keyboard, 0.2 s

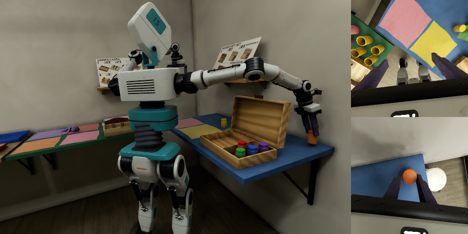R 702 357 913, 31 95 1, 4 0 -100, 41. L 10 72 1422, 0 100 0, 93 0 -36, 128. Base. Camera 1234, -2 23 97, 100 8 0

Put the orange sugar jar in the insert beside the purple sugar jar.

R> a6 r28 w1 x10
